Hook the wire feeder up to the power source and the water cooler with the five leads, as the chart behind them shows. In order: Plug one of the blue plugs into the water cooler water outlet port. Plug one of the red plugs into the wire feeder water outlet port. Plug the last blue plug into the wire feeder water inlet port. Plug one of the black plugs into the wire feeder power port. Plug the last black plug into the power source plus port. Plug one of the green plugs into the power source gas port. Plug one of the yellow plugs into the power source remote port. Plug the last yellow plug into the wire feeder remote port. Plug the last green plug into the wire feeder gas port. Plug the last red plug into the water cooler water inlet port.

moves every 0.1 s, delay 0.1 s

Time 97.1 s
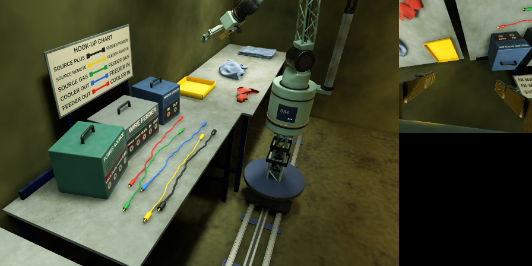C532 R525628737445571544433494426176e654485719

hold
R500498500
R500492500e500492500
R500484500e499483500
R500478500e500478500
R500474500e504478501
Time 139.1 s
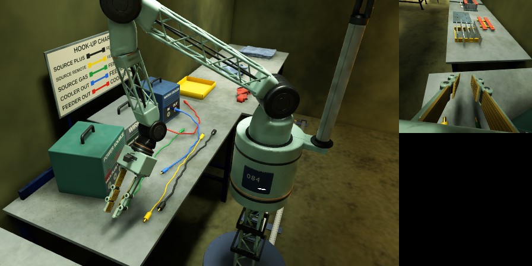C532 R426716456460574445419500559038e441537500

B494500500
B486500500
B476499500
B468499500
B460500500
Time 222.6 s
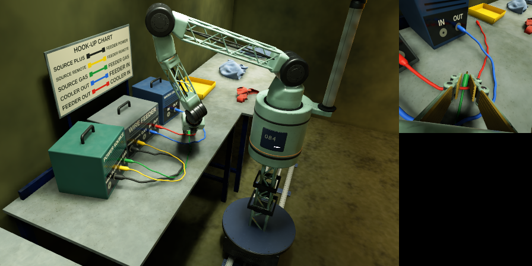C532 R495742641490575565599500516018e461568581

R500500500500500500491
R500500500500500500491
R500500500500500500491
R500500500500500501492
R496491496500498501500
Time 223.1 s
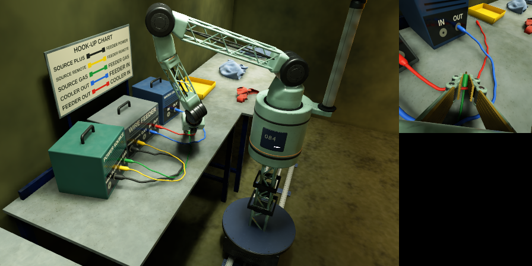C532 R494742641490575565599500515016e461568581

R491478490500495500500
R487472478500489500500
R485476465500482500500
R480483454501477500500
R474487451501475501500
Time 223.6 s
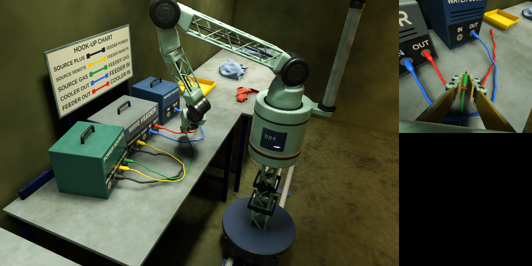C532 R487730627474575561592500539016e468556567

R467492453500474501500
R464495457499473500500
R465497463498473500500
R468498469498474501500
R471499476497475501500
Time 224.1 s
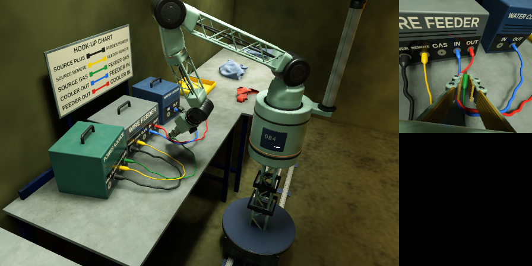C532 R469728607451575545565497576016e472553558

R471500480497477501500
R474501489497481501500
R477502497497487501500
R476502504498492501500
R472502508498495501500
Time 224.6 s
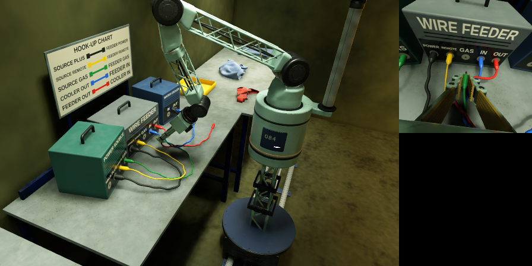C532 R456728602440575528542499591016e469553571

R471502510
R473502510499499500500
R482501507
R492500503
hold
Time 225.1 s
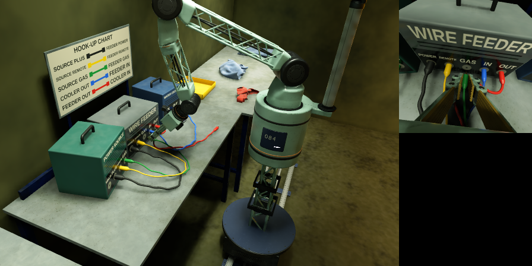C532 R445729606440575526540500592016e469550580

hold
hold
hold
hold
hold
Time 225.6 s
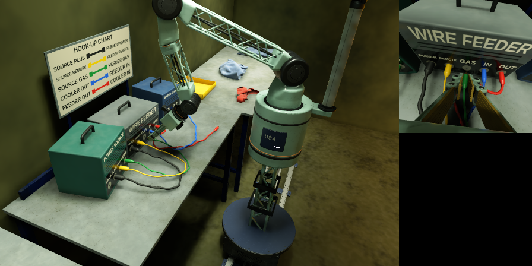C532 R445729606439575526540500592016e469550580

R498501501500499501500
R496501502
R494501503500499501500
R494500503
R494500502500500501500
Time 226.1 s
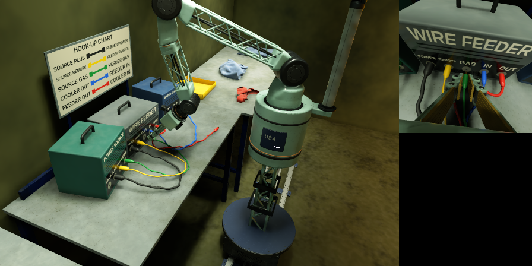C532 R443729607439575526538500592016e468550582

R493501502
R493501502
R493501502
R494500502
R493500503
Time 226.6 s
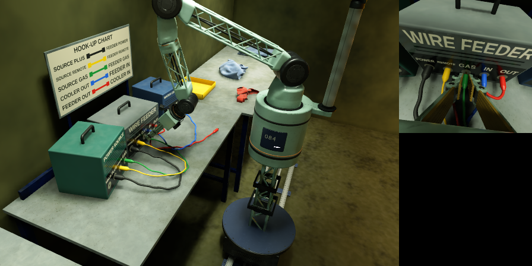C532 R441729608439575525539500592016e468550584

R493500503
R492500503
R492500503
R491500504
R489500504
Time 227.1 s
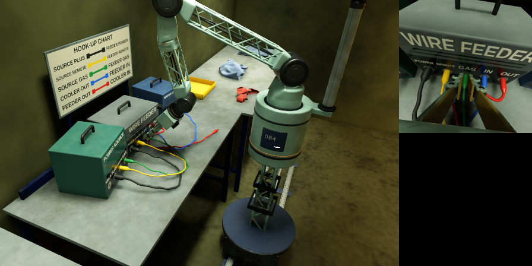C532 R439729609440576525538500592016e469549586

R487500505
R487500505
R500500500500500500500
R500500500501500502500
hold
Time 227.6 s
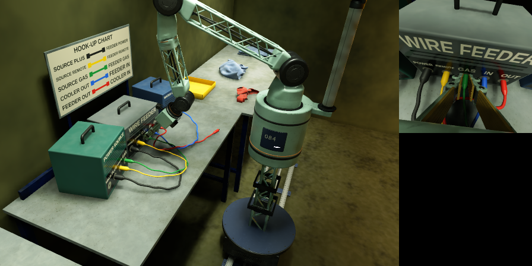C532 R438729609439576525538500593016e469548587

hold
hold
hold
R501500500501501502500
R502500500
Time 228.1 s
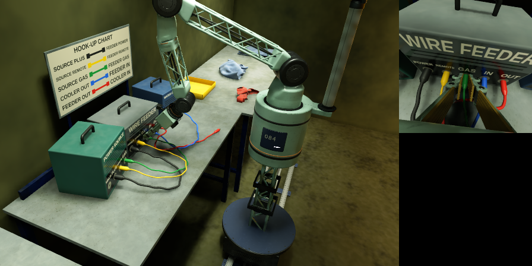C532 R438729609438575525538500592016e468550586

hold
hold
hold
R500500500500500500500
hold
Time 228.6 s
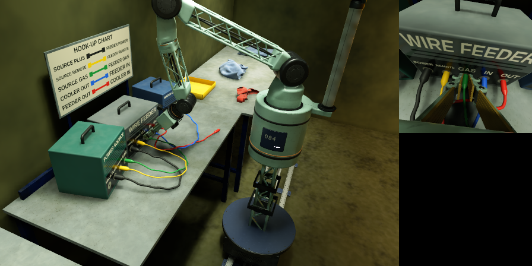C532 R438729609438574526538500592016e468550585

hold
hold
R500500500500500500521
hold
hold
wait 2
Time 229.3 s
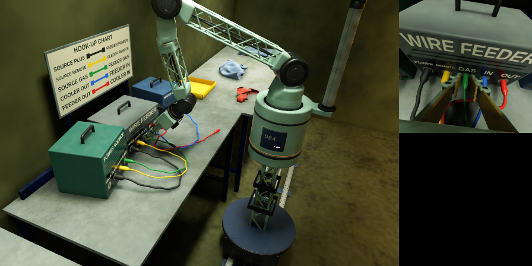C532 R438729609438574526538500592037e468550585

hold
R500499500
R506489498500502500500
R514476496500504500500
R526470502500510500500
R533475513500519499500
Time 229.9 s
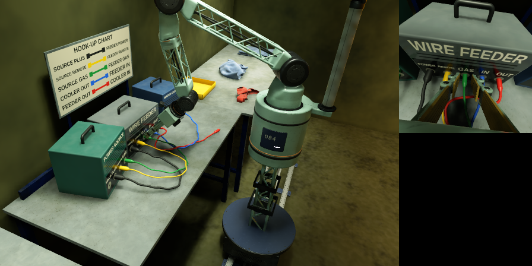C532 R444720609439574530545501590038e473542581

R537485529500523499500
R539493542501522499500
R537499550502521499500
R536501551502520499500
R536500551502520499500
